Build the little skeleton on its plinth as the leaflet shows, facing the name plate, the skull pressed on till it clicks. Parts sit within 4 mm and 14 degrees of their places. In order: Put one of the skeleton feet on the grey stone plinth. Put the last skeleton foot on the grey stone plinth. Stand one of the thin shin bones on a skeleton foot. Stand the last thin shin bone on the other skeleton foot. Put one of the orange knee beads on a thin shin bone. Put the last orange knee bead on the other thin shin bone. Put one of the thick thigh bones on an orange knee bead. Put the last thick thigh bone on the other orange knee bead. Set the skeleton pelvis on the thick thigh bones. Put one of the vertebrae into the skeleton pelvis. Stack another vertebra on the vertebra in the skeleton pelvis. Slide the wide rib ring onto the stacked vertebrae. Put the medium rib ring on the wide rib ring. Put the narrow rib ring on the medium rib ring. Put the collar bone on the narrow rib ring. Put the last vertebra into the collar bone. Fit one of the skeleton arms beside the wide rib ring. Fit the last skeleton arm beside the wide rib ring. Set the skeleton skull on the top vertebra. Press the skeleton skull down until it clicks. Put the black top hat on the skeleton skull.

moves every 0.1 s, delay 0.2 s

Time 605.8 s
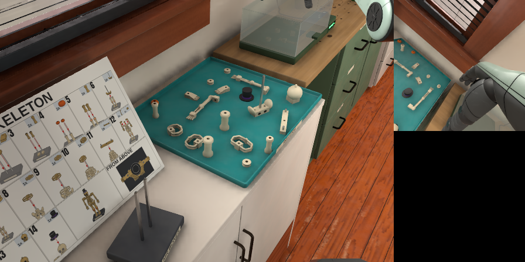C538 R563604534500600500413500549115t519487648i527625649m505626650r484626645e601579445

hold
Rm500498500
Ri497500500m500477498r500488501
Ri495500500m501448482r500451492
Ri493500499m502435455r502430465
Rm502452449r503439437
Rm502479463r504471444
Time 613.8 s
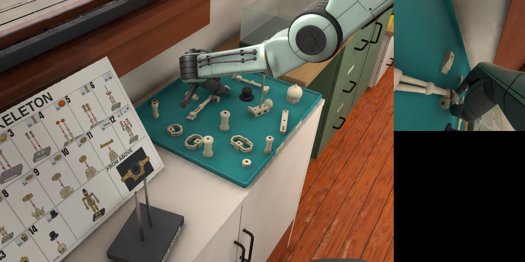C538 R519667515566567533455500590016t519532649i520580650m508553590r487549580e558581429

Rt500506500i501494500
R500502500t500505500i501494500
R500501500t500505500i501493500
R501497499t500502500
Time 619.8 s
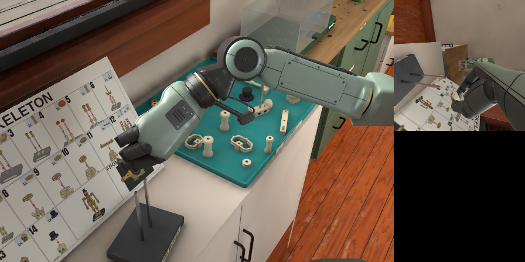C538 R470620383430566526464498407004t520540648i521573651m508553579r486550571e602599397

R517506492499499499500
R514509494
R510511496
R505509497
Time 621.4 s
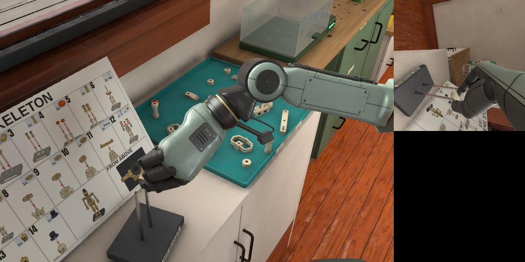C538 R479629380430567525465498407004t520540648i521573651m508553580r486550571e611599397

R500516500
R500520500
R500522500
R500522500
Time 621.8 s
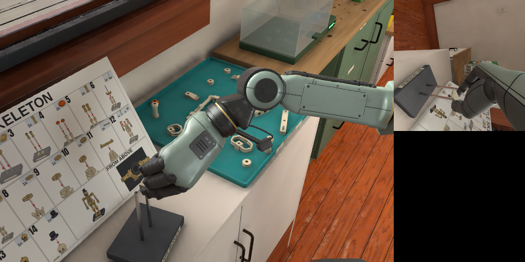C538 R479635380430567525465498407004t520540648i521573651m508553580r486550571e612599397

R501522500
R501522500
R500523500
R500523500
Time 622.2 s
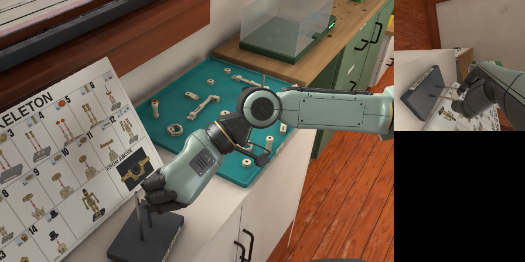C538 R479645380430567525465498407004t520540648i521573651m508553580r486550571e612598397

R500522500
R500522500
R500521500
R501519500
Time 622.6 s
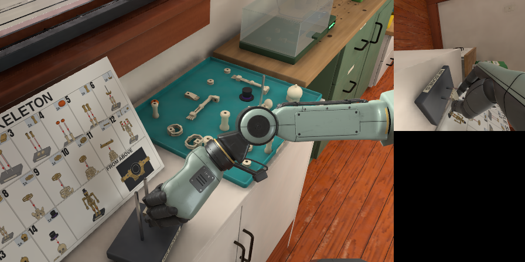C538 R479655380430567525465498407004t520540648i521573651m508553580r486550571e611599397

R501515500
R500510500
R500504500
hold
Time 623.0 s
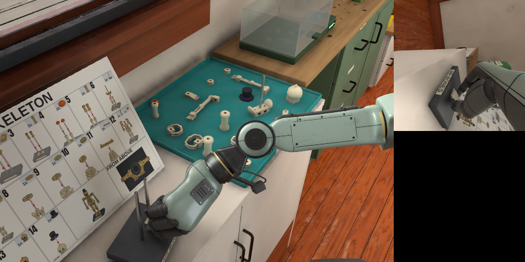C538 R479662380430567525465498407004t520540648i521573651m508553580r486550571e609599397

hold
Rt500502500i500497499
R500499500t500501500i500499500
Rt500499500i500501500
R500498500i500501500
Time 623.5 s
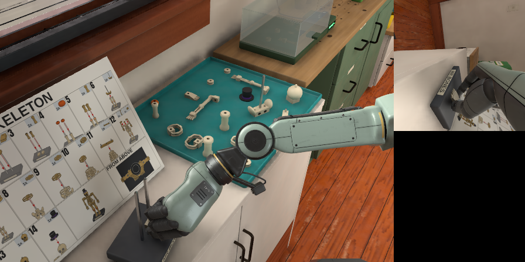C538 R479662380430567525465498407005t520539649i521573651m508553580r486550571e609599397

R500496500t500499500i500501500
R500494500t500499500i500502500
R500491500t500495500i499505500
R500489500t500494500i499506500m500500503r500499504
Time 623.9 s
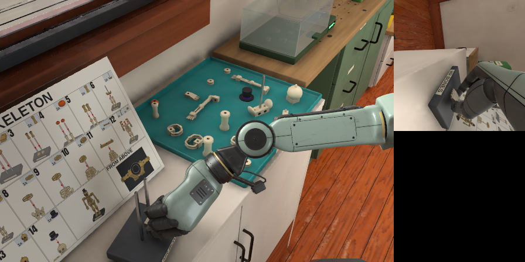C538 R479661380430567525465498406006t520538649i521575651m508553580r486550571e609599397

R500490500i499504499r500499506
R500493500t500498500r500499506
R500496500m500500503r500499504
Rr500499503
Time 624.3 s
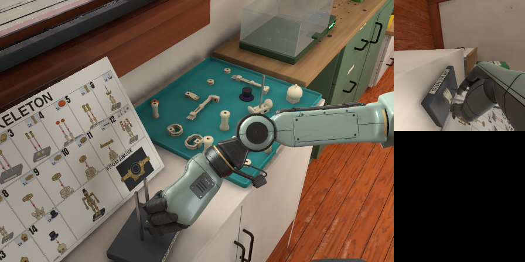C538 R479656380430567525465498407014t520533649i520580650m508553583r486549577e610599397

Rm500500503
Ri500499500m500500503
R501499500t500498500i500501500
R505495498m500500503
R510490498i500501500
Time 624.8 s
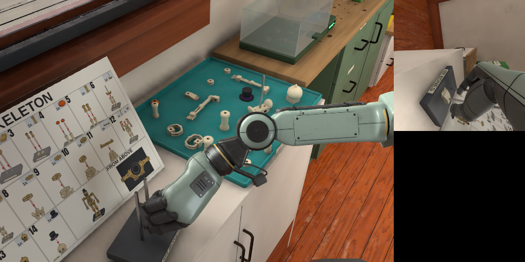C538 R479656380430567525465498407015t520533649i520580650m508552587r486548580e611599397

R514483506m499500502
R516478517499501500500
R514477531499502499500
R510478543500502499500
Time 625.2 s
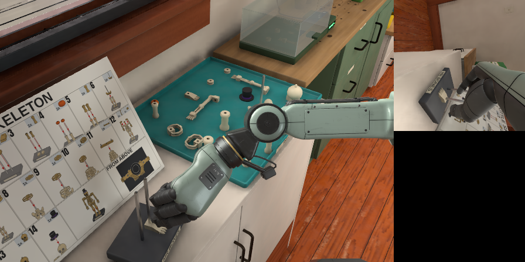C538 R485649383430567525464497407017t519531649i520582650m508552589r486548580e617598397

R507480549501502499500
R507482551500503499500
R506484552500503499500
R505485553501503499500
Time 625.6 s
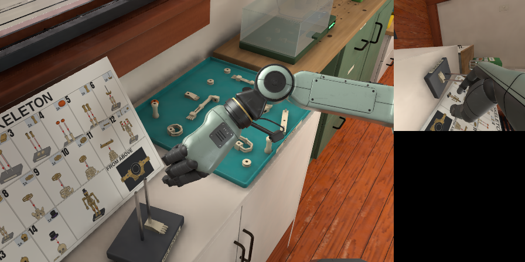C538 R489640403432568526462497408017t519531649i521582650m507552589r486548580e619598394

R505488554501503499500
R504490554501503499500
R504492554501503499500
R504494555500503499500
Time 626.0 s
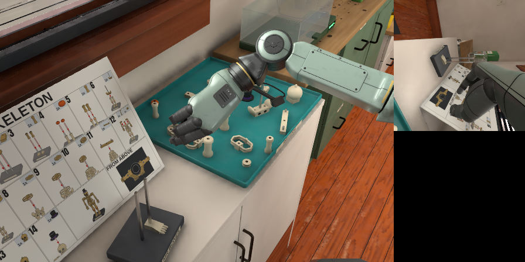C538 R491634426433569528459497409017t519531649i521582650m507552589r486548580e611598394

R504496555500503499500
R503498556501503498500
R503500555501503498500
R503502555500503499500
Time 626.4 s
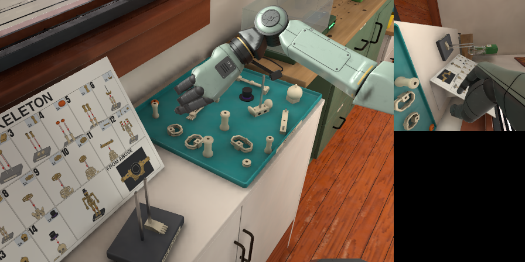C538 R493633450435570531455498411017t519531649i521582650m507552589r486548580e602598402

R503506554500503499500
R503508554
R503511553501502499500
R503513552500503499500
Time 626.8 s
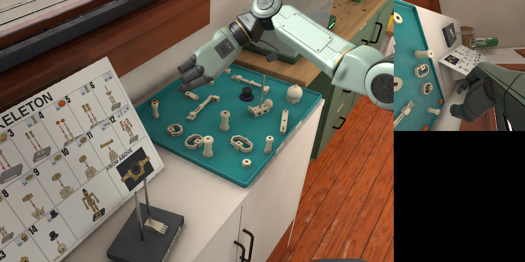C538 R494635474437570532453498412017t519531649i521582650m507552589r486548580e593596416

R503516550500503498500
R503520548501503498500
R502523542501503499500
R502523536
